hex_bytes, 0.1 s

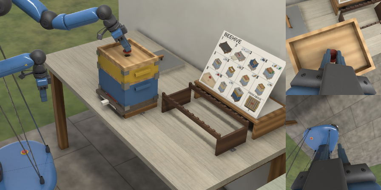R -480 1235 1878, 1 100 0, 31 -1 -95, 28. L -68 1051 2065, 50 86 4, 8 1 -100, 20. Base. Camera 1381, 0 54 84, 100 -1 0

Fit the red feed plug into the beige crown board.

800800800800800800B4C7E0804846800800800FFF800800800
